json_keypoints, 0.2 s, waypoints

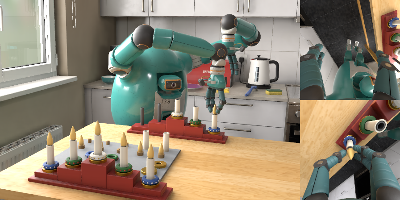R 482 -59 131, -2 1 -100, -98 21 2, 16, tips 0 -17 145, 12 15 146, -12 16 146. L 350 155 250, 1 0 -100, 19 -98 0, 126, tips 0 75 145, 12 -74 147, -12 -74 147. Base. Camera 1485 -1167 467, -78 60 -20, 61 79 1
{"right": {"points": [484.2, -59.9, 250.9, 499.8, -62.5, 130.6, 464.9, -55.1, 131.2], "thumb": [0.0, -17.3, 145.2], "index": [11.5, 15.4, 146.2], "middle": [-11.5, 15.5, 146.4]}, "left": {"points": [348.6, 155.1, 370.3, 364.2, 83.2, 250.6, 335.9, 226.5, 250.0], "thumb": [0.0, 75.1, 145.4], "index": [11.5, -74.1, 146.5], "middle": [-11.5, -74.1, 146.5]}, "base": [0.0, 0.0, 0.000]}

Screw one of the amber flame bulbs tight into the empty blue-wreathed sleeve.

{"right": {"points": [484.4, -58.7, 250.7, 500.0, -53.2, 130.5, 465.2, -62.8, 130.9], "thumb": [0.0, -16.6, 145.1], "index": [11.5, 15.8, 146.3], "middle": [-11.5, 16.2, 146.4]}, "left": {"points": [348.3, 154.8, 370.7, 364.0, 82.9, 251.0, 335.8, 226.3, 250.4]}, "base": [0.1, -0.1, 0.000]}
